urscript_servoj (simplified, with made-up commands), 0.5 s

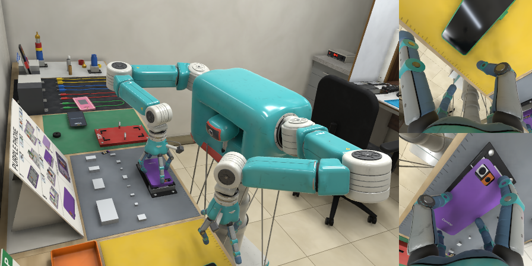R joints 89 39 -80 120 87 -83 110, 340 -72 44, 0 0 -100, 98 -18 0, 63, tips 0 -40 123, 75 0 122, 0 37 123, -83 0 119. L joints 89 89 -87 128 -83 76 48, 368 335 84, 0 0 -100, 99 -14 0, 57, tips 0 35 123, 96 0 108, 0 -35 123, -92 0 112. Torso joints 338. Base. Camera 850 826 740, -54 -71 -46, -82 56 11
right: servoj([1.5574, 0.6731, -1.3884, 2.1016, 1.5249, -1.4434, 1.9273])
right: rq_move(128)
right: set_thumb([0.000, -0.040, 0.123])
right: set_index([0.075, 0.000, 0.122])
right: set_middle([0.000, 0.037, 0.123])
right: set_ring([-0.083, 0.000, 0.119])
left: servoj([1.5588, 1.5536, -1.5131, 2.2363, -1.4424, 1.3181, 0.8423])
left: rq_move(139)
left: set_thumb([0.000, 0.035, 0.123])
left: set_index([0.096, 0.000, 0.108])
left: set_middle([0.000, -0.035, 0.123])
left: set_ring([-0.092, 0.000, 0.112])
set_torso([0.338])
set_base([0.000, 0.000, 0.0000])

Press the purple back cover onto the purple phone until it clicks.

right: servoj([1.5471, 0.6633, -1.4145, 2.0920, 1.4996, -1.4238, 1.9267])
right: rq_move(158)
right: set_thumb([0.000, -0.031, 0.122])
right: set_index([0.076, 0.000, 0.121])
right: set_middle([0.000, 0.024, 0.120])
right: set_ring([-0.085, 0.000, 0.117])
left: servoj([1.5624, 1.5544, -1.5109, 2.2329, -1.4370, 1.3220, 0.8386])
left: rq_move(138)
left: set_index([0.097, 0.000, 0.109])
left: set_ring([-0.096, 0.000, 0.108])
set_torso([0.336])
set_base([0.000, 0.000, 0.0002])
